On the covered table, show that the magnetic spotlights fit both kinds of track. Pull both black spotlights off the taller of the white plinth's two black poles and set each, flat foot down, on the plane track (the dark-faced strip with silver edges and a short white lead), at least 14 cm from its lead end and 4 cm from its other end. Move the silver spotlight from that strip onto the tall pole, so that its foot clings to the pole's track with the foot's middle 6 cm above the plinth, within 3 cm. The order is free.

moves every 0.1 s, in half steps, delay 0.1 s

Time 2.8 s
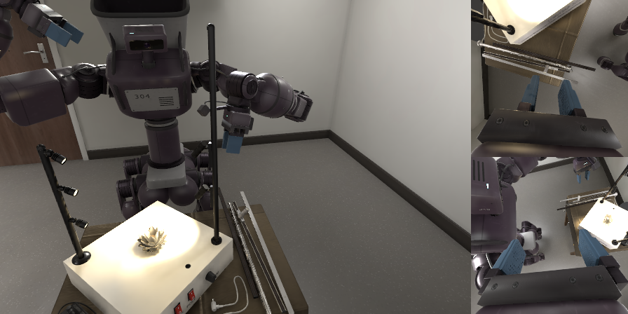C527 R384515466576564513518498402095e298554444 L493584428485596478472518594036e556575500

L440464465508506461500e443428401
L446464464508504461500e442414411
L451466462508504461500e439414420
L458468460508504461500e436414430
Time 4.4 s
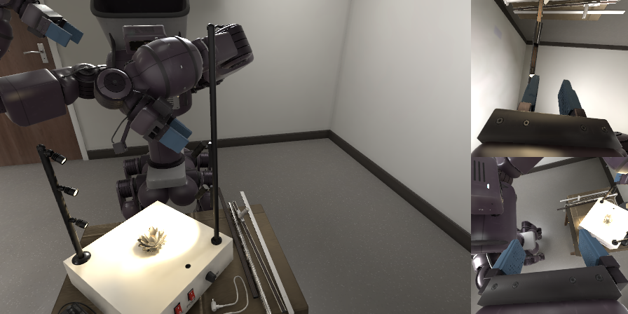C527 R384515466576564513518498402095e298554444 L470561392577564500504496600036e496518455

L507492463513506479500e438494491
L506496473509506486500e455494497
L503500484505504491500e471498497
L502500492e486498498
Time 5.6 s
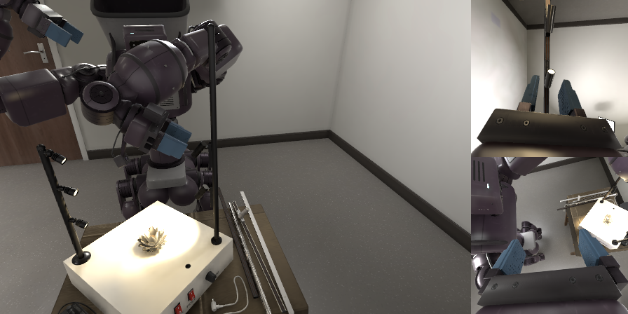C527 R384515466576564513518498402095e298554444 L472560385586552502506486599036e481516453

L518508502e510486507
L527512502497502503500e517484507
L531516501497502503500
L530516499
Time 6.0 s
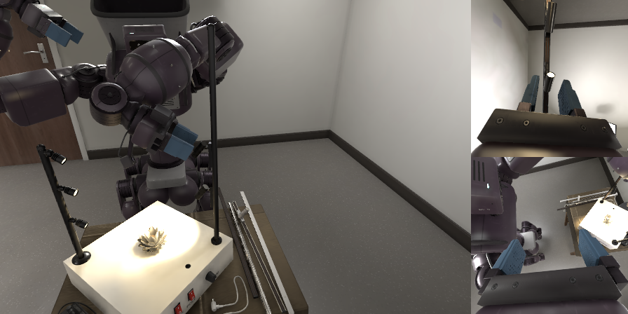C527 R384515466576564513518498402095e298554444 L476561385585553499508488599036e483514455

L523514499
L516510501
L510506501
hold
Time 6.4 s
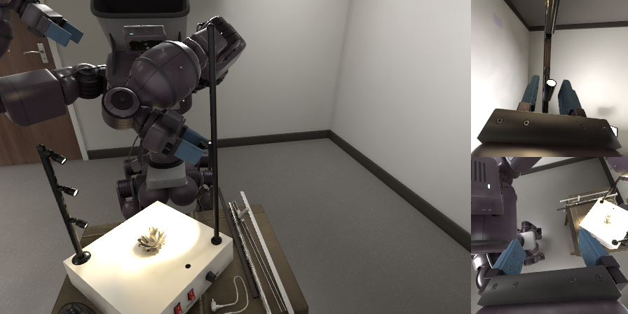C527 R384515466576564513518498402095e298554444 L480564385585553499508489599036e487514455

hold
hold
L500500500500500500494
L500500500
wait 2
L500500500500500500494
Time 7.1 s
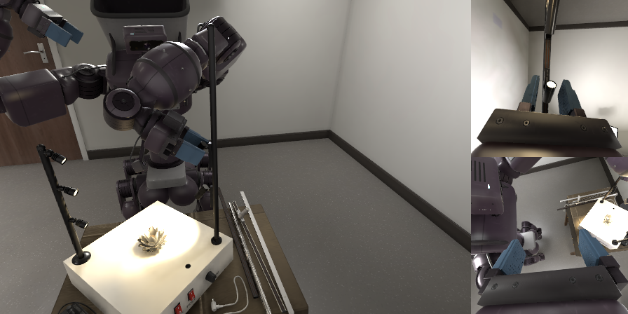C527 R384515466576564513518498402095e298554444 L481564385585553499508489599030e487514455

hold
L500500500500500500494
hold
L500500500500500500494
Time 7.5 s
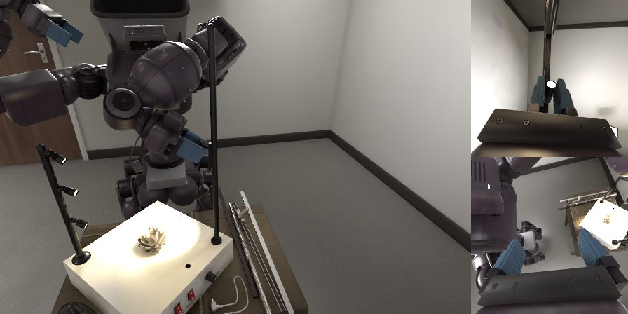C527 R384515466576564513518498402095e298554444 L481564385585553499508489599018e487514455

hold
L500500500500500500495
hold
L498500499500500500495
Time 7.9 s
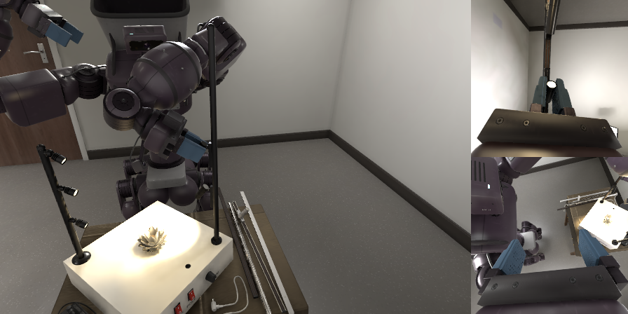C527 R384515466576564513518498402095e298554444 L481564385585553499508489599014e487514455

L494500500
L489500503499500502500
L484502510497498503500
L481506519494494505500
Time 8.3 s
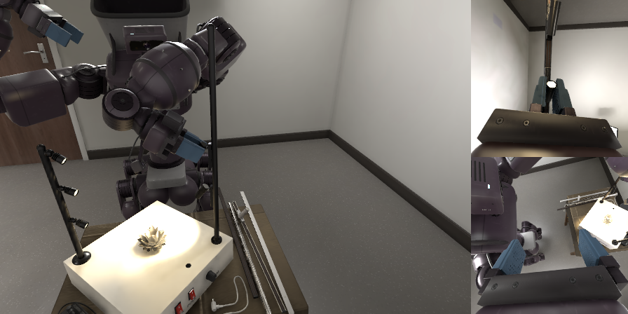C527 R384515466576564513518498402095e298554444 L480564385584553499508489599014e487514455

L484514531491488510500
L488524538488484513500
L498528547482480517500
L506532554479478521500
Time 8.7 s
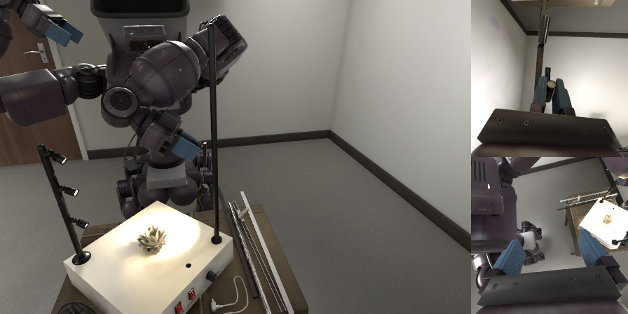C527 R384515466576564513518498402095e298554444 L476568392580559501501497600014e492513456

L514534555478476523500
L519536552478476523500
L523536549478474523500
L525536548476474522500
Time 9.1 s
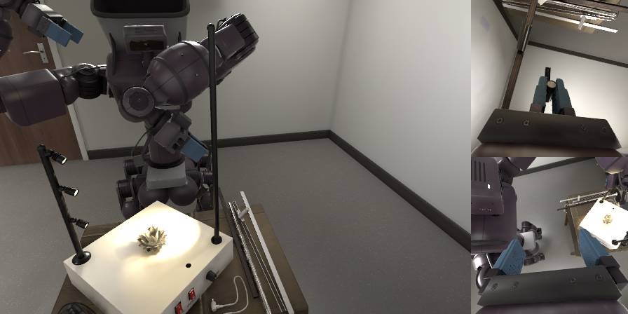C527 R384515466576564513518498402095e298554444 L478574401572570503486510599014e502512460

L526536546476474522500
L529536542479476521500e563502532
L531534537479476521500e561504533
L532534533478474523500e562506536
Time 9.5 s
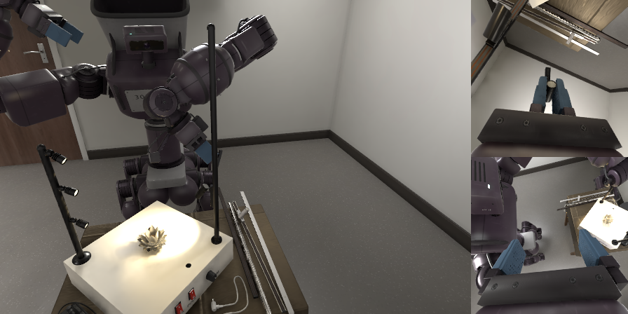C527 R384515466576564513518498402095e298554444 L484581411560580502467522592014e515513466

L533534529478474523500
L535536523479474521500
L536534519477474520500
L536534518477474520500
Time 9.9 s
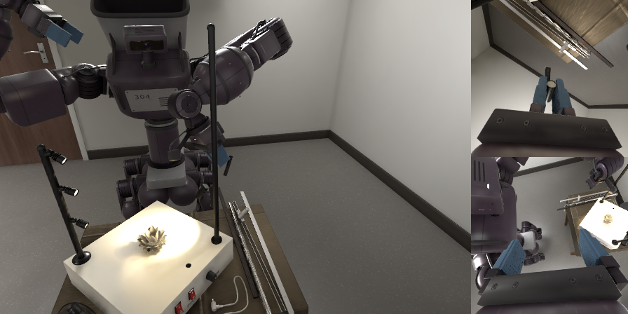C527 R384515466576564513518498402095e298554444 L490588416547588499447529580014e527515473

L536534511476474522500
L536536505479474521500
L534534498479474521500
L533534495477474520500
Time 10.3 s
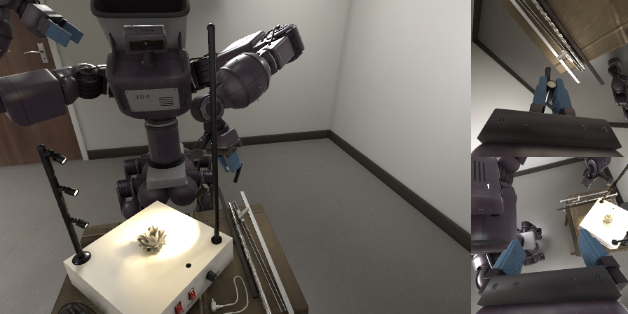C527 R384515466576564513518498402095e298554444 L498596419533594490428532561014e540521482

L533534489477474520500
L534536483479474521500
L532536477479474521500
L532536472477474520500
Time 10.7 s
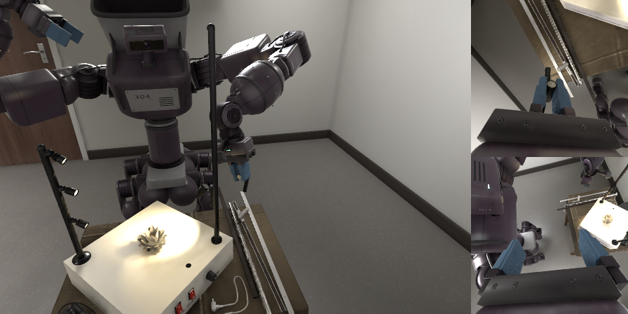C527 R384515466576564513518498402095e298554444 L504602417523596482415529544014e545525487

L528536465477474520500e514520510
L528536458477474520500e508520502
L524534451477474520500
L521538446479474521500
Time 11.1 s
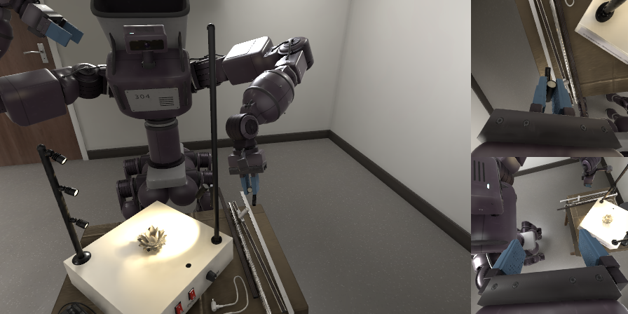C527 R384515466576564513518498402095e298554444 L510609410514595470405521523014e548529489

L518536436479474521500
L515536431477472520500
L510536426478474518500
L509540423480476517500e476538463
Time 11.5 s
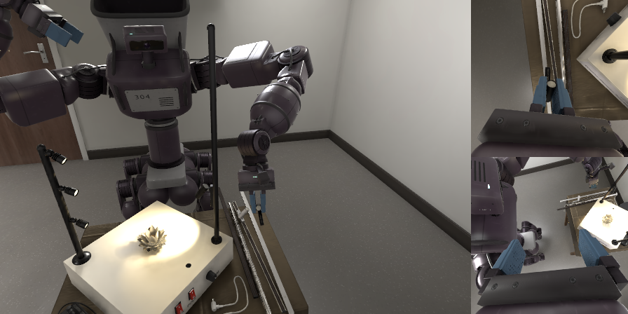C527 R384515466576564513518498402095e298554444 L514616398507591459400509503014e548536486

L505542430483478516500e474538463
L503544442486482512500e477538468
L501544463489488507500e481536473
L501538475494494505500
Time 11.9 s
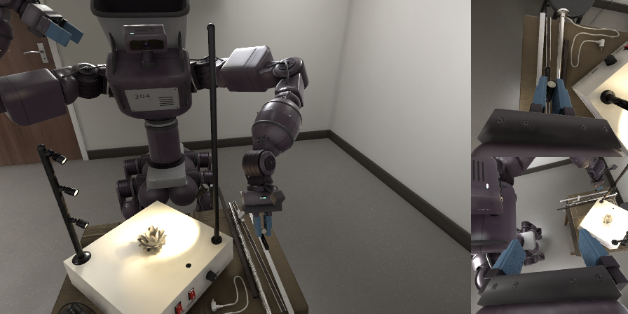C527 R384515466576564513518498402095e298554444 L516625384504586449401497487014e543544479

L499524489
L499514497
L498510499
L500506500
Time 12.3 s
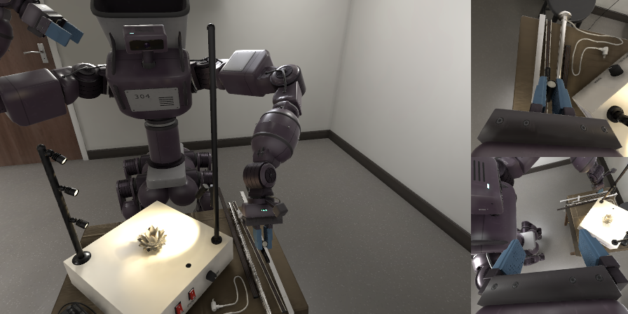C527 R384515466576564513518498402095e298554444 L516631381504585447401495484014e541548476

hold
hold
hold
hold
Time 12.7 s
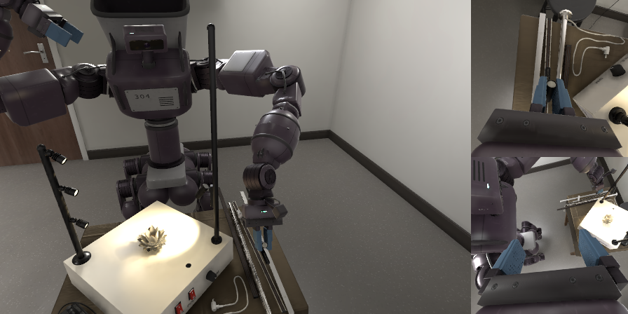C527 R384515466576564513518498402095e298554444 L516631381504585447401495484014e541549476

L500504500500500500509
L498506499
L497508501
L497508501
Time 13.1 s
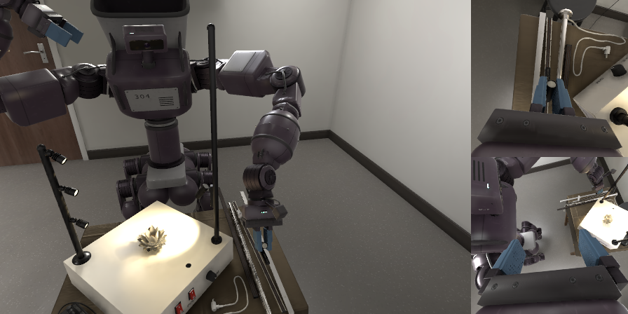C527 R384515466576564513518498402095e298554444 L516632381504585447401495484014e541549476

L497506501500500500509
L498506499500498500509
L498508499500498500509
L498508499
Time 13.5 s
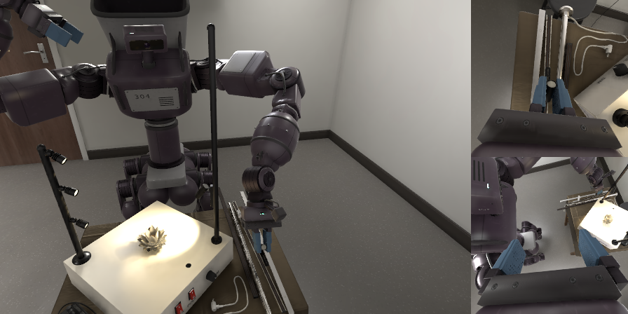C527 R384515466576564513518498402095e298554444 L515633381504585447401495484015e541550475

L498508499500500500509
L498506499
L498508499
L500508500
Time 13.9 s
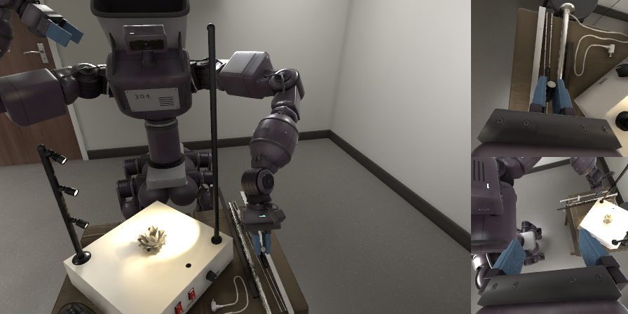C527 R384515466576564513518498402095e298554444 L515635381504585447402495483015e540551475

L500508500
L500508500
L500508500
L499508502
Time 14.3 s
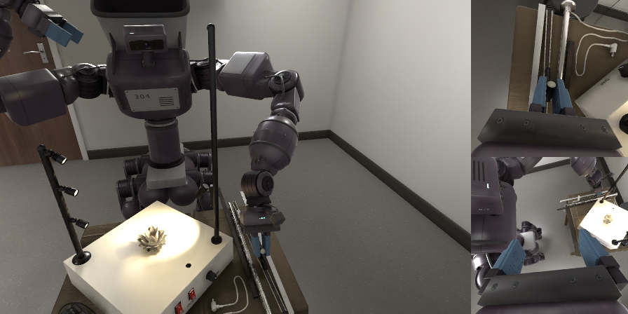C527 R384515466576564513518498402095e298554444 L515637381504585447401495484015e540552475

L500508500
L498508499
L500510500
L500510500502500501509
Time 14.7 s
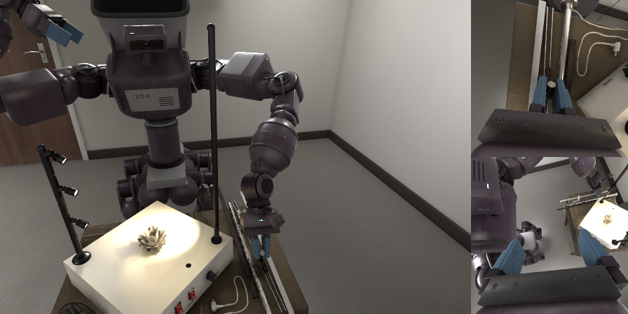C527 R384515466576564513518498402095e298554444 L515638381505585447402495483015e540553474

L499506502502500501509
hold
hold
L500504500500500500509
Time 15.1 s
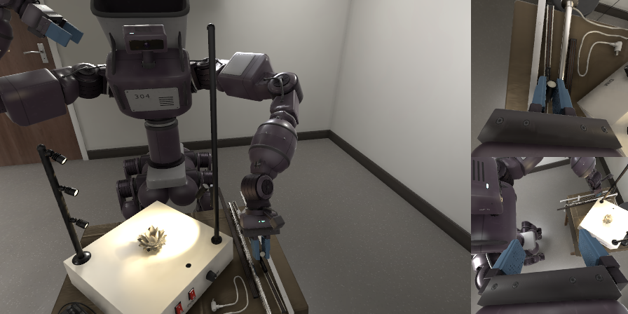C527 R384515466576564513518498402095e298554444 L515639381504585447402495483015e539554474

hold
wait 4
L500502500500500500521
hold
hold
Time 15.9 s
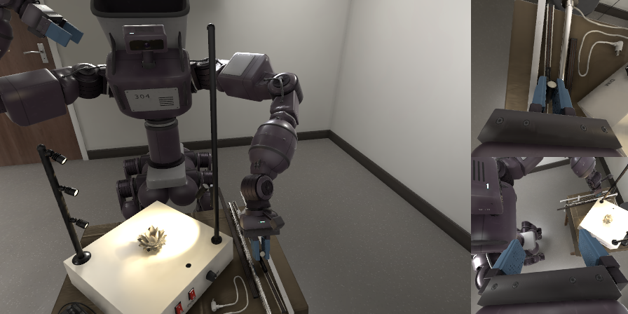C527 R384515466576564513518498402095e298554444 L515640381504585447402495483015e539554474

hold
hold
hold
hold
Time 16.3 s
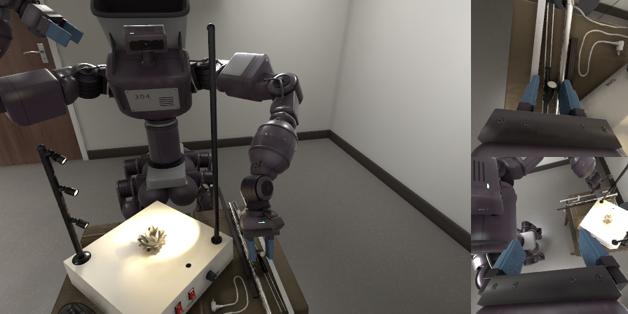C527 R384515466576564513518498402095e298554444 L515640381504585447402495483036e539554474

hold
L501498503
L500494506
L499484510
L498474514
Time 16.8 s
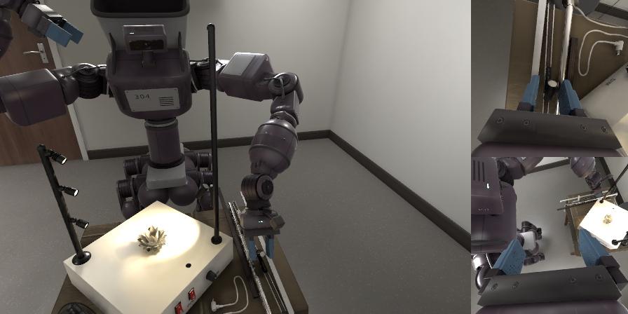C527 R384515466576564513518498402095e298554444 L515639381504585447402495483036e540554474

L499464523501502498500e517468518
L496456534503504497500e521460525
L494452546506506495500e524456530
L489450555509512492500
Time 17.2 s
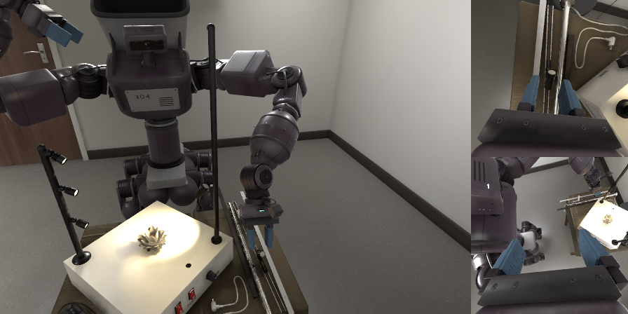C527 R384515466576564513518498402095e298554444 L514631387505585448401496485036e544546480

L486456565512518487500
L483460570516522482500
L481460569517524478500
L478458564520526477500e505458518
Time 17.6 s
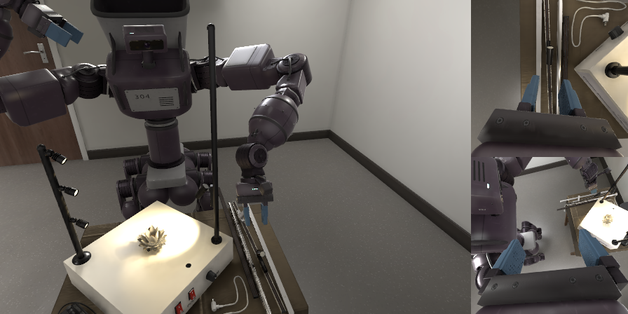C527 R384515466576564513518498402095e298554444 L512623398507588454400505495036e548540485

L476460557520528477500e497456510
L474460551522528477500e494462505
L474462544522528477500e492468500
L472460535522526477500
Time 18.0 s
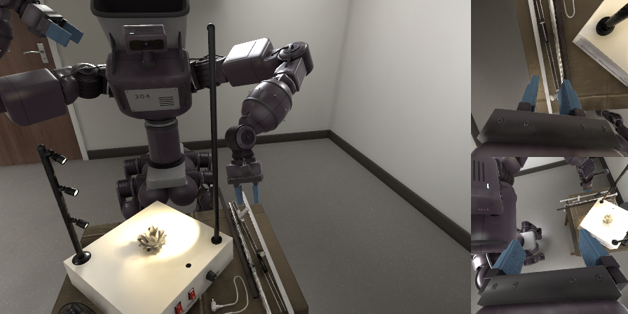C527 R384515466576564513518498402095e298554444 L507615410514592463403520515036e548532488

L472460529522526477500
L470460522522526477500
L470462516522526477500
L470462510522526477500
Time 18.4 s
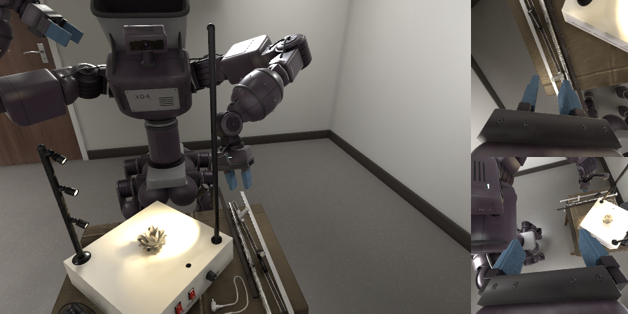C527 R384515466576564513518498402095e298554444 L501607417522594474412531536036e545526486

L469464505522526477500
L469464499522526477500
L468466494522526475500e451474462
L470468489520524475500e447472463
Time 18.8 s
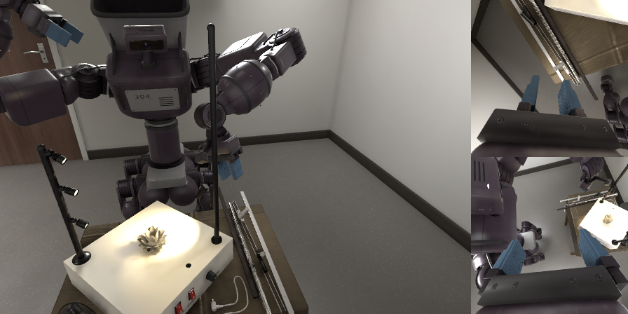C527 R384515466576564513518498402095e298554444 L495599418533593483426537556036e538521480

L469470486520524477500
L470470482522524477500
L469472478522524477500
L469474472522524477500
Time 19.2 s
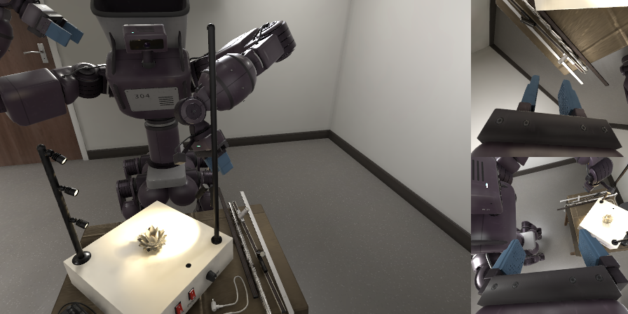C527 R384515466576564513518498402095e298554444 L489593416546588489444538573036e528516472

L470478470522524477500
L473480466522524475500
L473482465522524475500
L473484460520524477500
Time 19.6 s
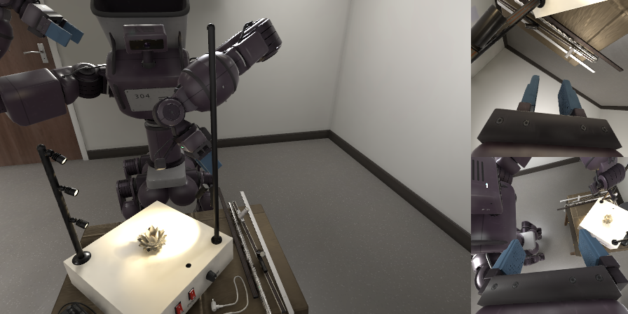C527 R384515466576564513518498402095e298554444 L482588409560580494466532588036e512515463

L473486460520524477500
L473490458522524475500
L476494455522524475500
L477498453522524475500
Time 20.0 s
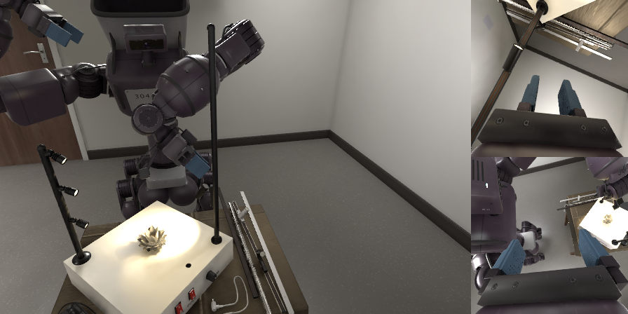C527 R384515466576564513518498402095e298554444 L478585401570571495483524596036e502516458

L479500454520522477500
L481504454520522477500
L484506457519520479500
L486508464516518482500
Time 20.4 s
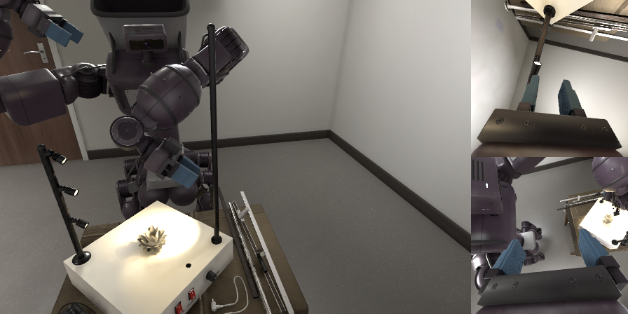C527 R384515466576564513518498402095e298554444 L473585392580559493502510600036e489521453

L490506472512514487500
L495504482507510492500
L497502491504504495500
L499502497
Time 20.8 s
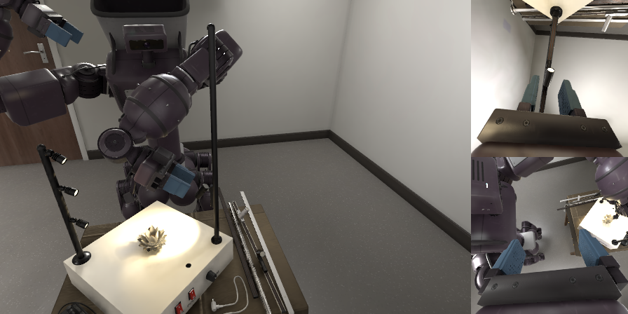C527 R384515466576564513518498402095e298554445 L471587386585552490512499599036e482525451

hold
hold
hold
L506502500501502498500
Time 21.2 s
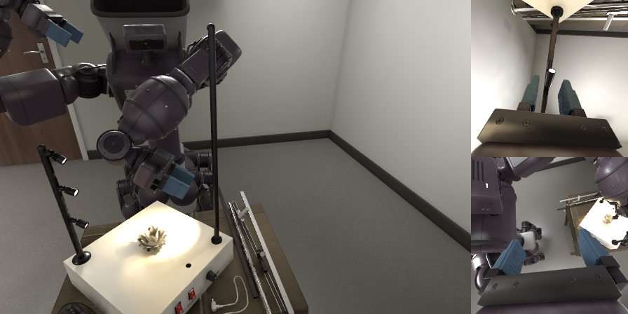C527 R384515466576564513518498402095e298554444 L471587386585551490512499599036e481525451

L513506498503502497500
L525512499505502497500
L532516499505500497500
L534516498505500497500e511502499
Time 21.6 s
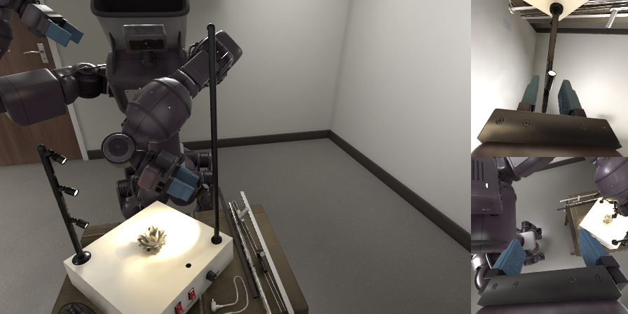C527 R384515466576564513518498402095e298554444 L475589386586550490513496599036e483526451

L528516496
L520512498
L513506500
L506502500
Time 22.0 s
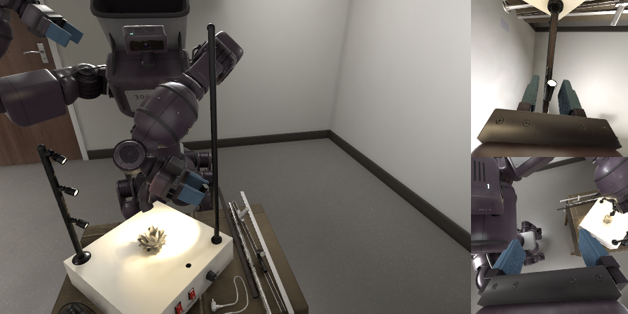C527 R384515466576564513518498402095e298554444 L480591385587549491513494599036e485527450

hold
hold
L500500500
hold
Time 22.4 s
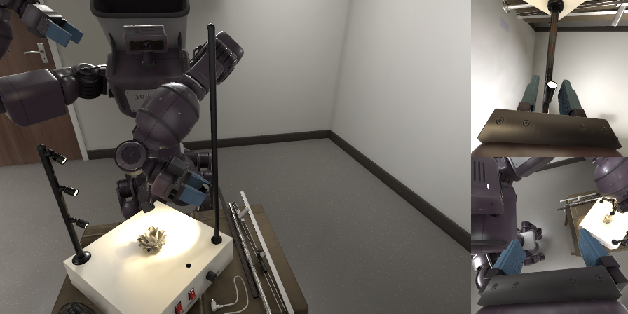C527 R384515466576564513518498402095e298554444 L480592385587549491513494599036e485527450

hold
L500500500500500500494
hold
L500500500
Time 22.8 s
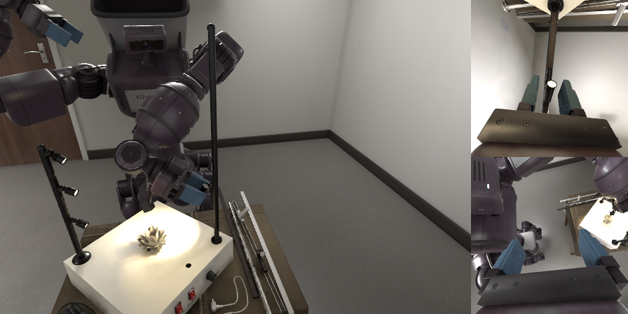C527 R384515466576564513518498402095e298554444 L480591385587549491513494599036e485527451

hold
L500500500500500500494
hold
L500500500500500500494
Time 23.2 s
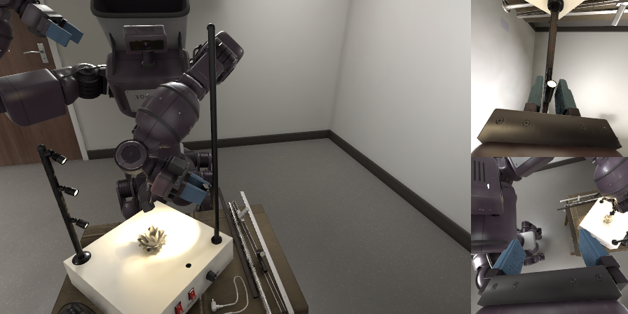C527 R384515466576564513518498402095e298554444 L480591385587549491513495599024e485527451

hold
L500500500500500500494
hold
L500500500500500500495
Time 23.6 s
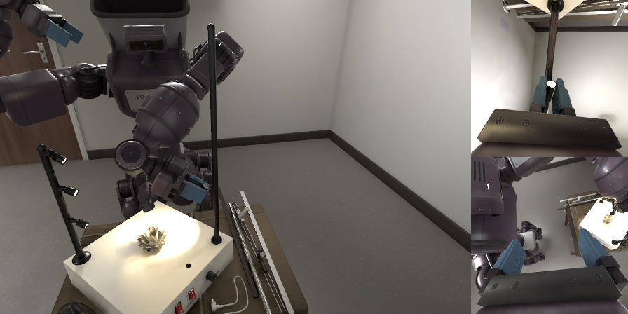C527 R384515466576564513518498402095e298554444 L480591385587549491513495599014e485527451

hold
hold
L496500501
L489500503
L481500507497498503500
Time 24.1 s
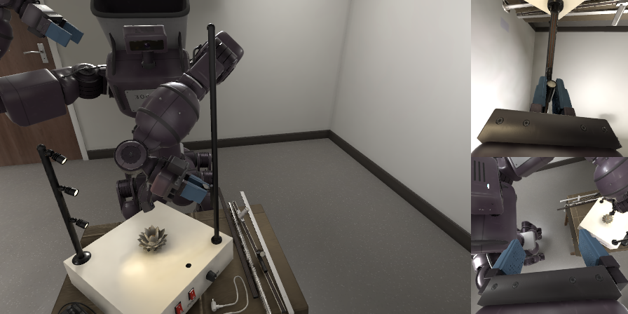C527 R384515466576564513518498402095e298554444 L480591385587549491513495599014e485527451

L477502512494494505500
L478504518491490510500
L478506525488486513500
L484506531482480517500
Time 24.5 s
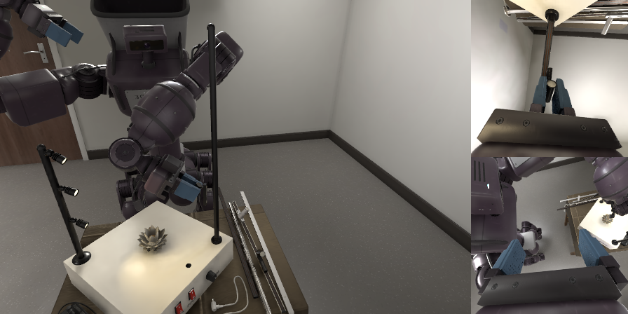C527 R384515466576564513518498402095e298554444 L475592388585553493509500600014e484526450

L493508537480476519500
L500510540478474523500
L506512542478474523500
L510512543478474523500
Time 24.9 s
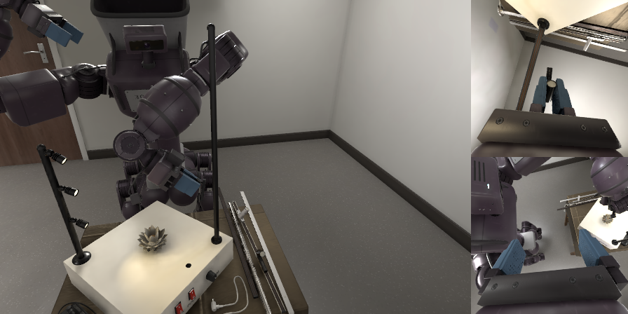C527 R384515466576564513518498402095e298554444 L474594395577564497492514599014e490524452

L514512542479474521500
L517512541479474521500
L521514540479476521500
L523514541478476523500
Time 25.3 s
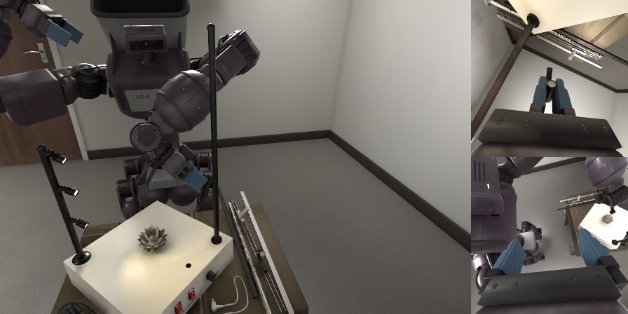C527 R384515466576564513518498402095e298554444 L477596404567574500471527592014e501522456

L526514539478474523500
L526516537479474521500
L527518534479474521500
L530518530479474521500
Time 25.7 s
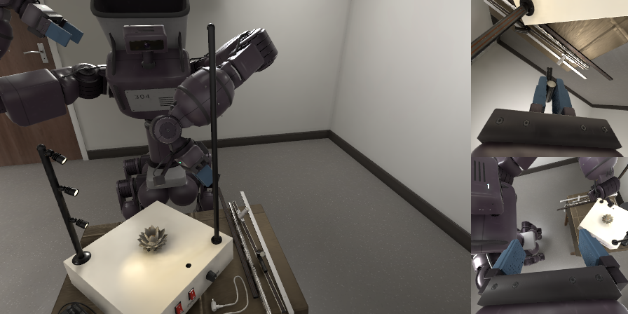C527 R384515466576564513518498402095e298554444 L482600412554584498449535579014e517522463

L533516529479474521500
L532518527479474521500
L533520523479474521500e553502539
L535520517477474520500
